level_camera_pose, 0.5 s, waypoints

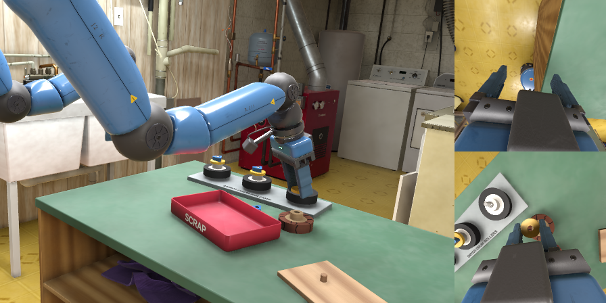R 183 304 926, 31 94 14, 41 0 -91, 37. L -278 297 1215, 0 100 0, 72 0 -69, 94. Base. Camera 385, 2 25 97, 100 -8 0
R546576482531594514541500409037 L430574554500600500572500431094 B500500500

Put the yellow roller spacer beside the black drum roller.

R551573504531594514541500409026 L431574554
